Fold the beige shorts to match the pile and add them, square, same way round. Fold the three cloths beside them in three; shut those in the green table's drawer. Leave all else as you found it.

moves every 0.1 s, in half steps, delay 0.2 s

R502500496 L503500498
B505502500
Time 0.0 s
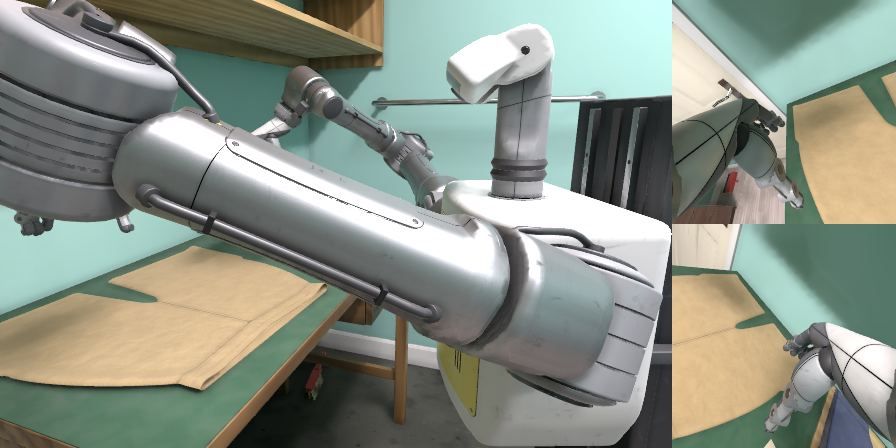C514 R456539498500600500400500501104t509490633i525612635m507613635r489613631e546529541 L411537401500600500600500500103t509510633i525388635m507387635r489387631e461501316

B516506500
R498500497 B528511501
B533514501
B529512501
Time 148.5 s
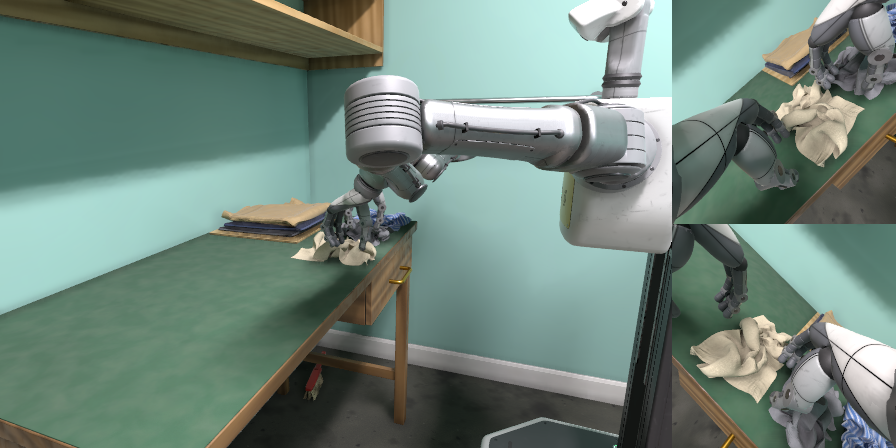C514 R517576545497600500401497512047t514520634i525582635m506583635r489583631e598528614 L506577507503600505581500442052t513483634i525415635m506415636r489415631e516504402

R505490518500506500500t499495501i500501501m500499501 L502516530496492505500
R505492514500506500500i500501500 L501520526497490507500
R504494512500506500500 L502522523497490507500
R503494508500506500500 L503526518499492506500
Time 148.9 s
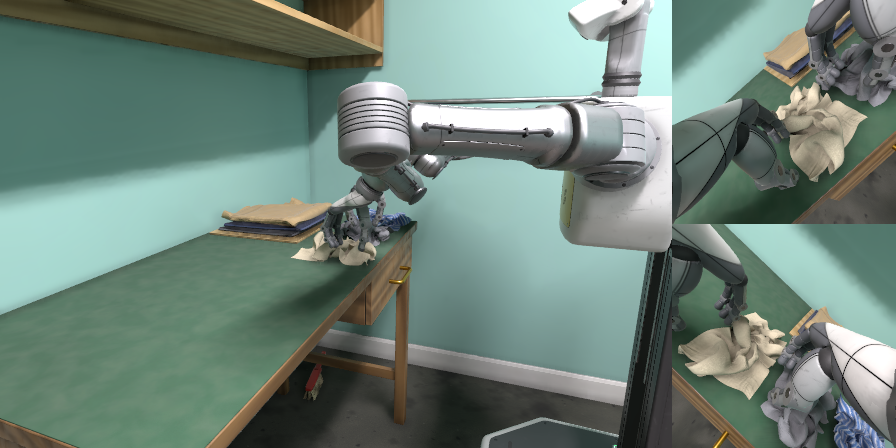C514 R517574549497600500401497516041t514523634i525580635m506581635r489582631e600526616 L506580513500600503585501447052t513483634i525415635m506415636r489415631e513506411

L504530512
L505530507498498501500
L504526502
L503518500
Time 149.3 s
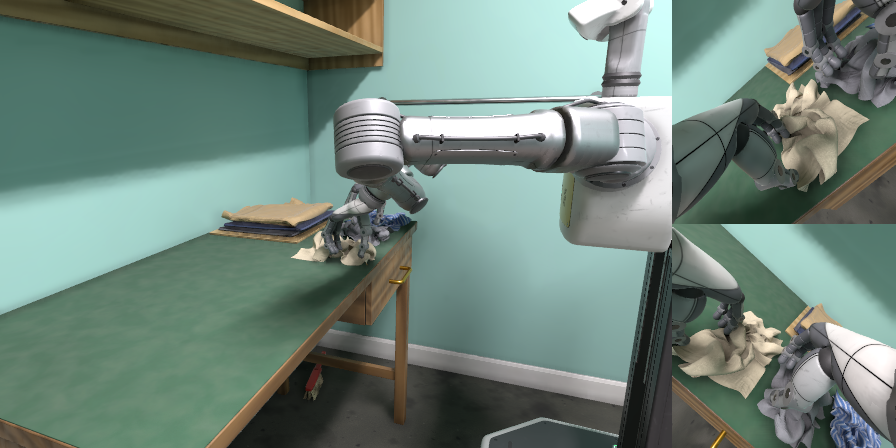C514 R517574551497600500402497519044t514521634i525581635m506581635r489582631e600526616 L506586517497600502587503451052t513483634i525415635m506415636r489415631e512511418

L502514499
L502508499
hold
hold
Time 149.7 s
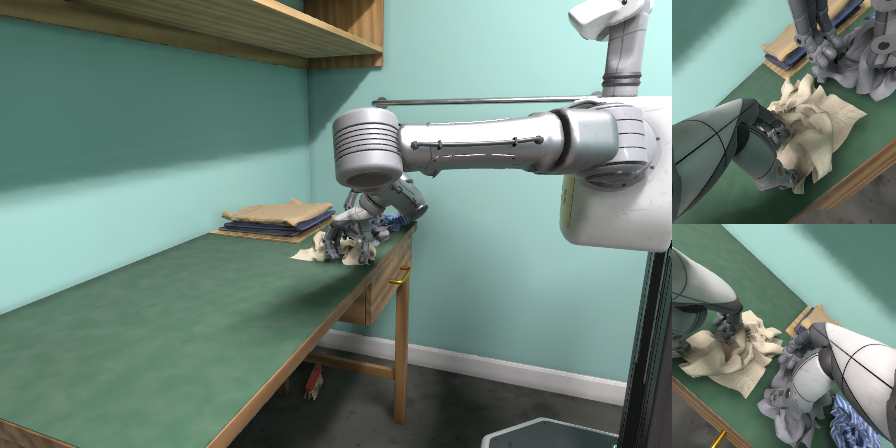C514 R518574551497600500402497519044t514521634i525581635m506581635r489582631e600526616 L506589517497600501587503451052t513483634i525415635m506415635r489415631e512514419

L502504499501500502500
Lt500499500
L502504499t501496500i500504500m500504500r500503500
L500504500t501495500i500505500m500505500r500505500
L498504501i500505500m500505500
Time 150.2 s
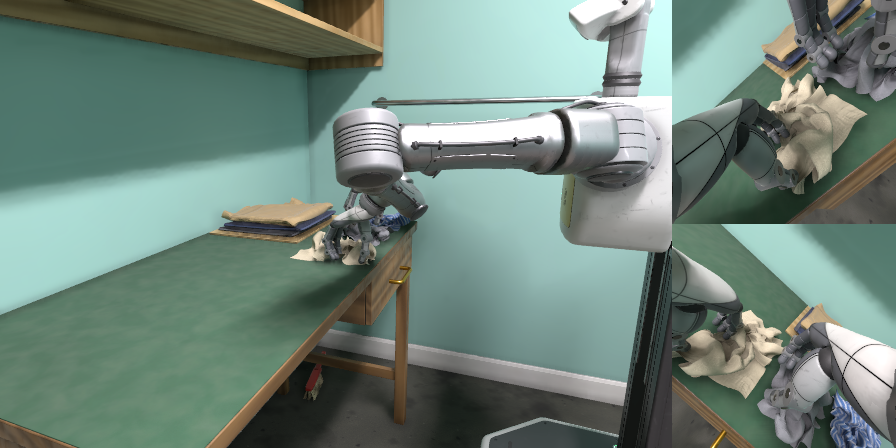C514 R518574551497600500402497519044t514521634i525581635m506581635r489582631e600526616 L506589517497600501587503451052t513484634i525415635m506415635r489415631e512514419

Li500505500m500505500r500505500
L497504502t501495500i500505500m500505500r500505500
L497504502502500503500i500505500m500505500r500505500
L495504503i500505500m500505500r500505500
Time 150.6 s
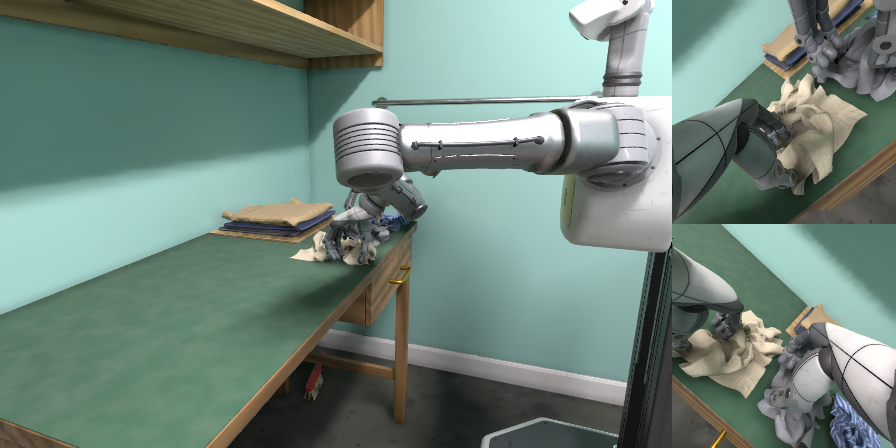C514 R518574551497600500402497519044t514521634i525581635m506581635r489582631e600526616 L505589517497600501587503451046t513483634i525421635m506421635r489420631e512514420

L496504501t501494500i500505500m500505500r500504500
L494506502t501493500i500505500m500505500r500505500
L494506502502500503500i500505500m500505500r500504500
L494506502t501492500i500505500m500505500r500504500e500504503
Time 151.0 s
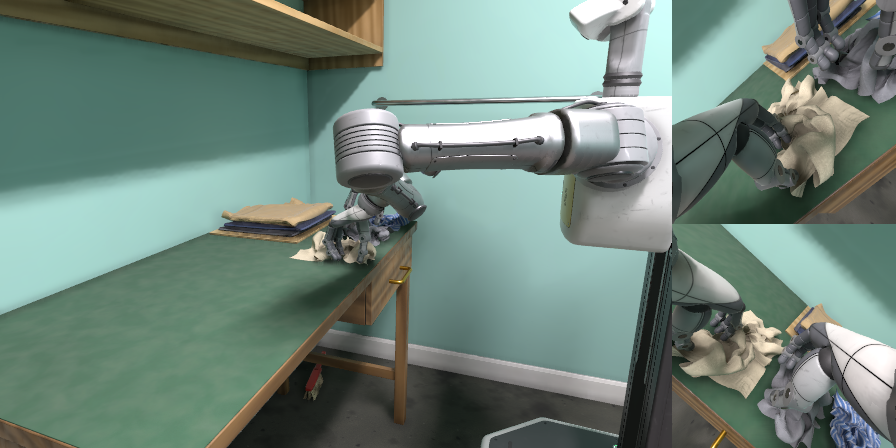C514 R518574551497600500402497519044t514521634i525581635m506581635r489582631e600526616 L505589518497600502587504451040t513484634i525427635m506428635r489426631e512515420

L494506502t502491500i500505500m500505500r500504500e498504504
L494506502503498505500t502490500i499506500m500505500r500504500e498508504
L494506502i499506500m500506500r500504500
L496506501502500506500t502488500i500506500m500506500r500505500
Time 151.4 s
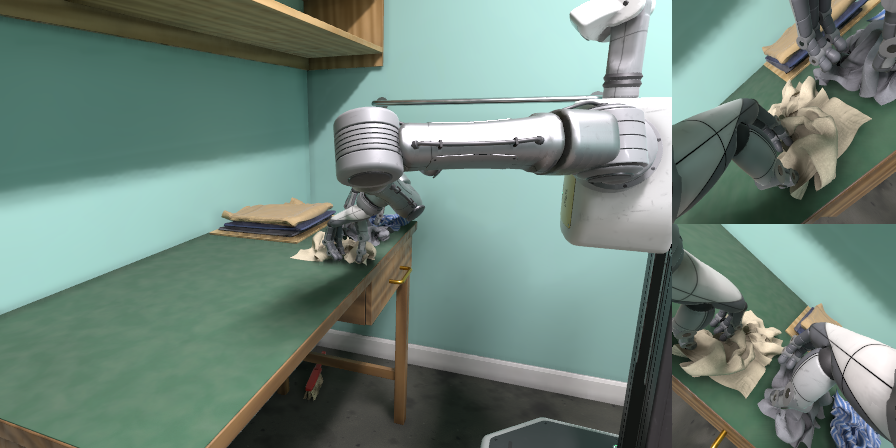C514 R518574551497600500402497519044t514521634i525581635m506581635r489582631e600526616 L504589519496600502587504451034t513484635i525433636m506434636r489432631e512514420

L496508501502500506500t502488499i500506500m500506500r500505500
L496508501505500507500t502487499i500506500m500506500r500505500
L496508501505500507500t502487499i500506500m500506500r500505500
L496508501505500507500t502488499i500507498m500506499r500505500
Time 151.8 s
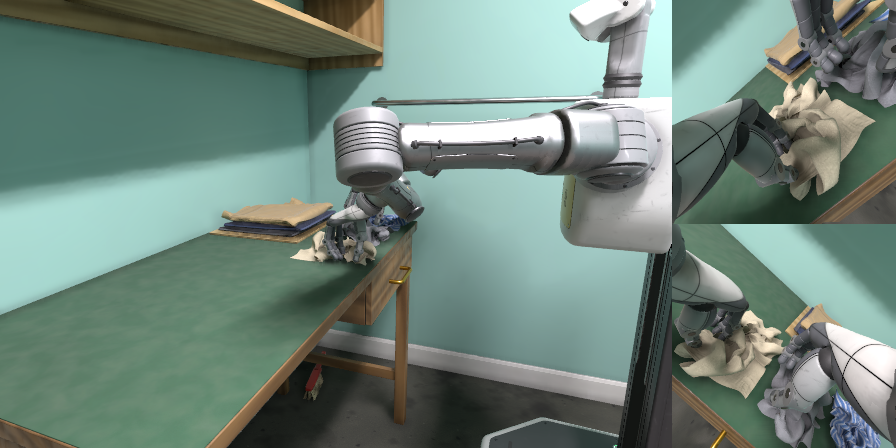C514 R518574551497600500402497519044t514521634i525581635m506581635r489582631e600526616 L503589519494600503587507451023t513480635i525441636m506441636r489437631e512514421

Lt502489499r500505500
Lt502489499r500505500
Lt502490499m500501500r500505500
Lt502490499
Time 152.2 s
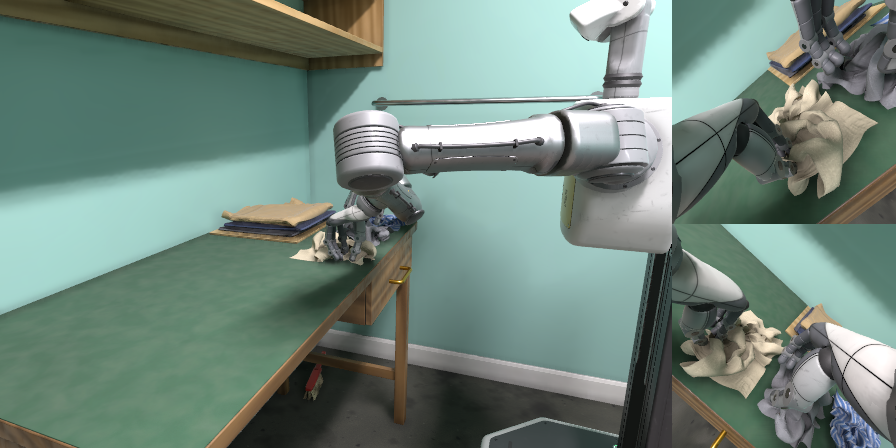C514 R518574551497600500402497519044t514521634i525581635m506581635r489582631e600526616 L502588519492600505587510451006t515472635i524452634m506448635r489444631e512515420

Lt502489499
Lt502489499
Lt502479494i499504498m500505498
Lt505463485i496513494m499510495
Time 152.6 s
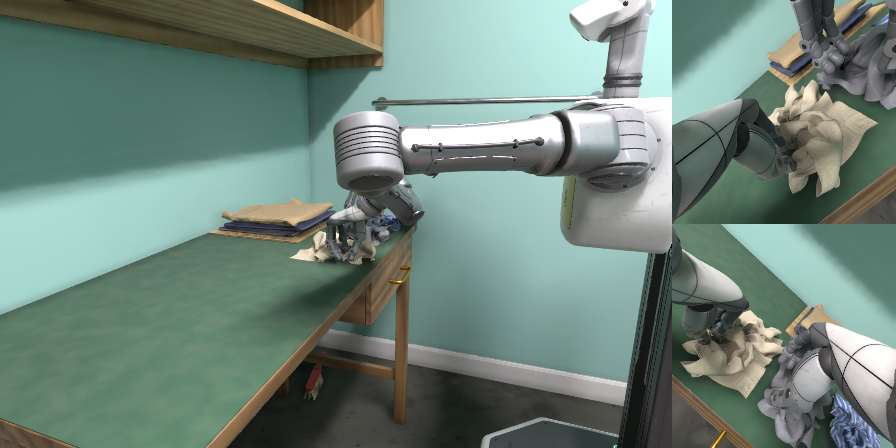C514 R518574551497600500402497519044t514521634i525581635m506581635r489582631e600526616 L502588519491599505587510451002t515469635i524453633m506449635r489448631e512516420

Lt507452475i494519489m498513492
Lt507452475
Lt507453476
Lt507454476m498512493
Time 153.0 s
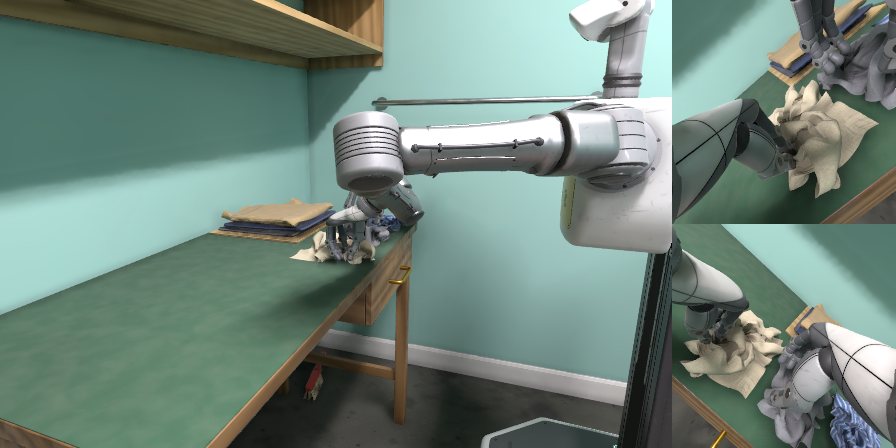C514 R518574551497600500402497519044t514521634i525581635m506581635r489582631e600526616 L502589520491599505587510451000t516466635i524452633m506451635r489448631e512516420

Lt507454476i493521488
L500498497498500501500t507454476
L500490497499500498500t506454476
L501478494498500497500t506455476
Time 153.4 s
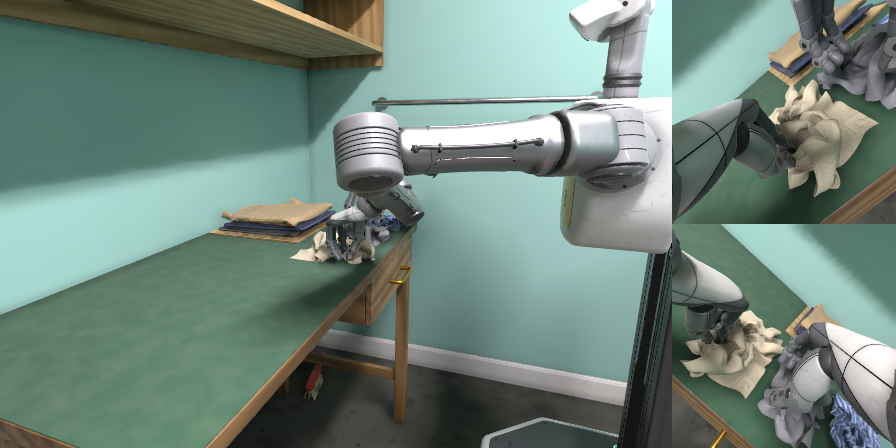C514 R518574551497600500402497519044t514521634i525581635m506581635r489582631e600526616 L502589519491599506587511451000t516464635i524451634m506450635r489448631e512516420

L503468490498500497500t506455476
L502468482497502495500t506455476
L500474476497504495500t506455476
L496480471497504495500t506455476
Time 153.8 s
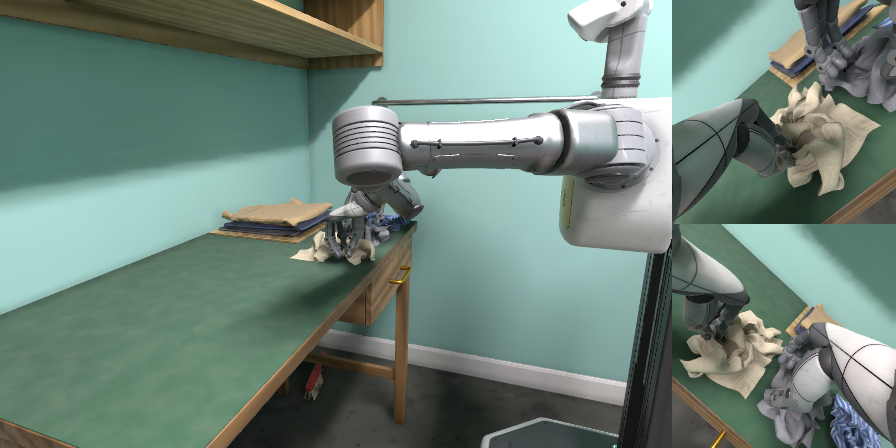C514 R517574551497600500402497519044t514521634i525581635m506581635r489582631e600526616 L502585518493600504587508451000t516463634i525450634m506450635r489448631e512513419

L497484468497504495500t506455476
L496488466498504497500t506455476
L496490466498504497500t506455476e507480468
L496494466498504497500t506455476
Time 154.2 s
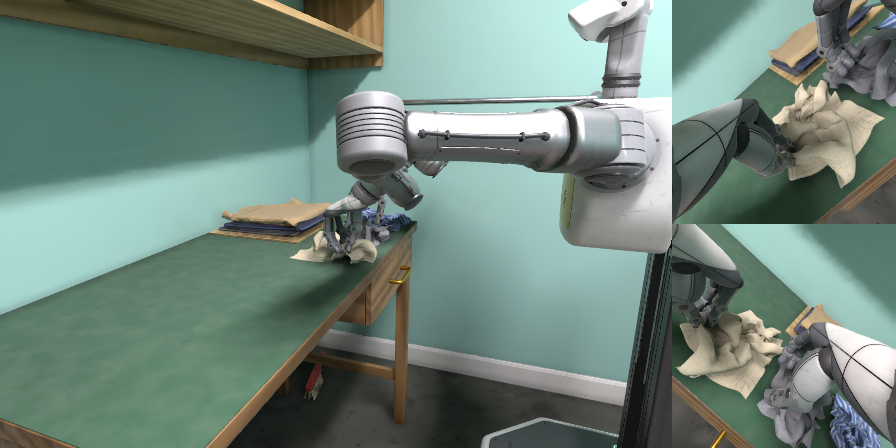C514 R517574551497600500402497519044t514521634i525581635m506581635r489582631e600526616 L501581513497600502586504449000t516463634i525450634m506450635r489448631e513508413

L494494467498504497500t506455476
L495498469t506455476
L496498473499502498500t506455476
L498498480t506455476
